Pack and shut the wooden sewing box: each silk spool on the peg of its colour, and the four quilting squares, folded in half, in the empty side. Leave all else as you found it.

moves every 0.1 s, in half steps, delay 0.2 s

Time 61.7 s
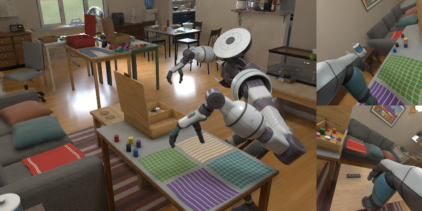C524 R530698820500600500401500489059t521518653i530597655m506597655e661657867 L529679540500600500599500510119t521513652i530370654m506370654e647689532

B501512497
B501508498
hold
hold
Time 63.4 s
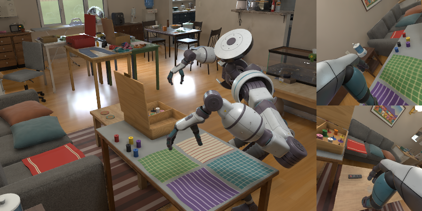C524 R531698816500600500401500490059t521518653i530597655m506597655e663657862 L526679537500600501600500509119t521513652i530370654m506370654e645688527

L485504514e487504501
L481506516503504501500e484504500
L480508517e484504500
L478508518503504501500e486502499
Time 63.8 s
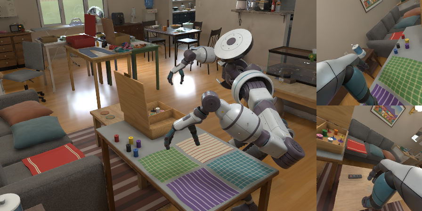C524 R531698816500600500401500490059t521518653i530597655m506597655e663657862 L523680539499600502600500508119t521513652i530370654m506370654e643689527

L477506520504504502500e484502500
L477506523e479504501
L475508524504502502500e478504502
L471508526503504501500e475502501
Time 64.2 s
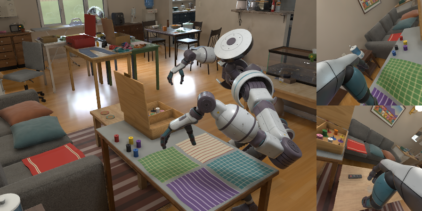C524 R531698816500600500400500490059t521518653i530597655m506597655e663657862 L518682544499600504600501505119t521513652i530370654m506370654e638689527

L471508526503504501500e475502501
L471506529504504502500e473502502
L469506530504504502500e475502501
L470506532504506502500e475498501
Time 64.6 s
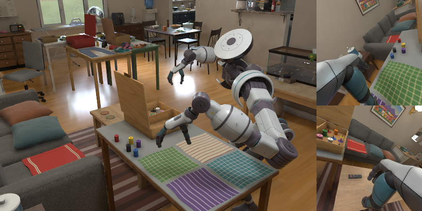C524 R531698816500600500400500490059t521518653i530597655m506597655e663657862 L513683548499600506600501503119t521513652i530370654m506370654e635689527

L468506533503506501500e475500501
L468506533504504502500e473498502
L468506535504504502500e469494502
L468506535503506501500e472494500
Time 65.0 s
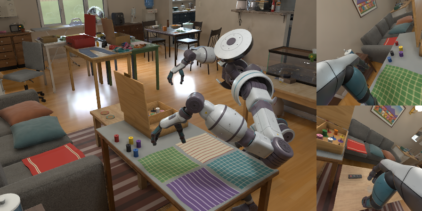C524 R531698816500600500401500490059t521518653i530597655m506597655e663657862 L507685555498600508600502499119t521513652i530370654m506370654e630689527

L469504537503506501500e470492501
L469504537503504501500e472490500
L469502537503504501500e470488501
L470502536501504502500e477486500
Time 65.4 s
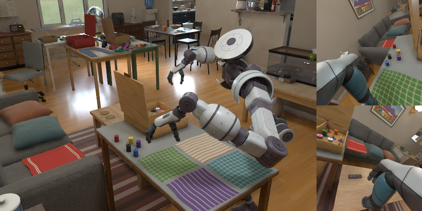C524 R531698816500600500400500490059t521518653i530597655m506597655e663657862 L501686562499599510600502496119t521513652i530370654m506370654e623687527

L470502536501506502500e475484501
L470504536501506502500e477484500
L470504536e477484500
L472502535501504502500e477480500
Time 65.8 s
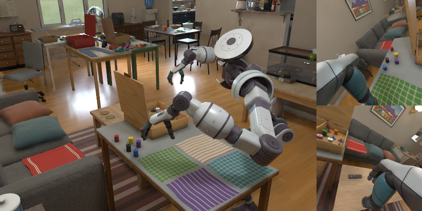C524 R531698816500600500401500490059t521518653i530597655m506597655e663657862 L495687569499599511600502493119t521513652i530370654m506370654e617684527

L474500534e477476500
L475502533500504500500e477476500
L477502532500504500500e481476500
L478502529e479474501
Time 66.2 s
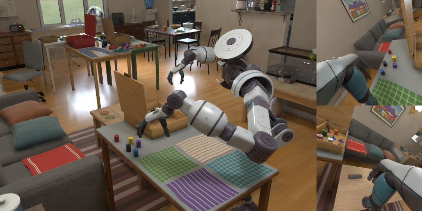C524 R531698816500600500400500490059t521518653i530597655m506597655e663657862 L488687577499599511599502490119t521513652i530370654m506370654e610679527

L479500527498502501500e479470501
L480502526498502501500e484474500
L481500523498502501500e484472500
L483502522498502501500e482470501
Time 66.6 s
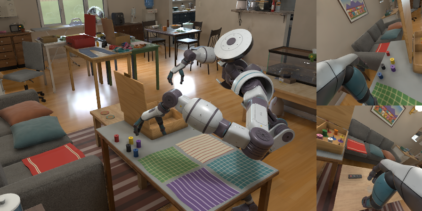C524 R531698816500600500400500490059t521518653i530597655m506597655e663657862 L484688583499599510599502488119t521513652i530370654m506370654e606674528

L483502519e487472501
L484502516498502501500e485468502
L485502514e485468502
L487502513497500499500e487472501
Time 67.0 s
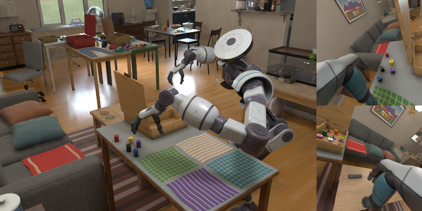C524 R531698816500600500400500490059t521518653i530597655m506597655e663657862 L481688587499600509599502487119t521513652i530370654m506370654e603670528

L487500510e488472503
L488500507497500499500e494470501
L490502503496500500500e496470500
L492502502e494472501
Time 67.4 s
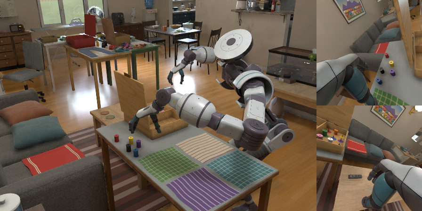C524 R531698816500600500400500490059t521518653i530597655m506597655e663657862 L477689589500600508599501486119t521513652i530370654m506370654e600662528

L491504501497498499500e496478500
L490498499498498501500e500470500
L494500497498498501500e498474501
L495500496497498502500e498476501
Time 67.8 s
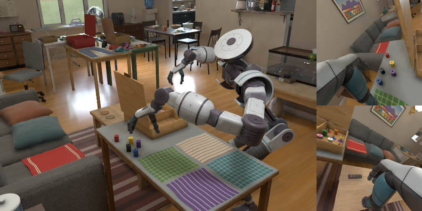C524 R531698816500600500401500490059t521518653i530597655m506597655e663657862 L476689590500600506599500487119t521513652i530370654m506370654e599658528

L495502496497498499500e498478501
L494500494497498499500e498478501
L496500493497498499500e503474501
Re500498500 L499504494497498499500e503480501
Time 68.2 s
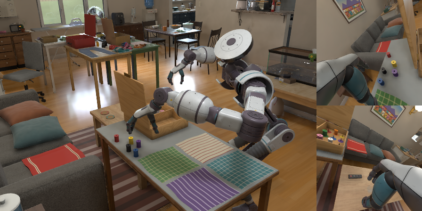C524 R531698816500600500401500490059t521518653i530597655m506597655e663658862 L474690589500600504599500488119t521513652i530370654m506370654e599653528

L496496493498498501500e504476500
L498504492497496499500e500486500
L498496492e502482499
L499502494498498501500e502490499
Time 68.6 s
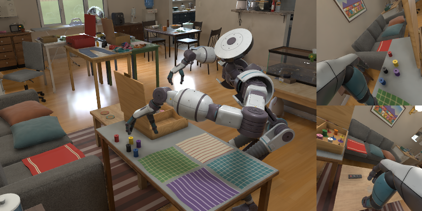C524 R531698816500600500400500490059t521518653i530597655m506597655e663657862 L474690587500600502599500490119t521513652i530370654m506370654e599647529

L498498492498498501500e505490501
L500500493e501490502
L499500494e501490502
L500502496e503490501
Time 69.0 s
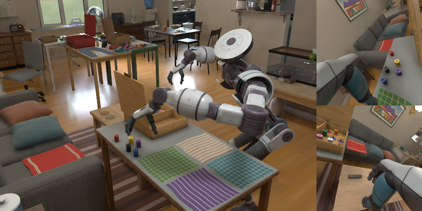C524 R531698816500600500401500490059t521518653i530597655m506597655e663657862 L473689586500600501600500492119t521513652i530370654m506370654e600645529

L500500496498498501500e504490500
L500498496
hold
hold
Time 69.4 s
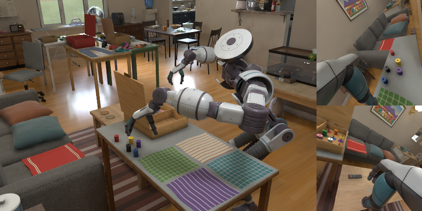C524 R531698816500600500401500490059t521518653i530597655m506597655e663657862 L473690585500600500600500493119t521513652i530370654m506370654e601643529

hold
L498502501m500501500
L498502501t500499500i500501500m500502500
L495506503t500497501i500502501m500501500
L494508506t500489503i500508502m500505500
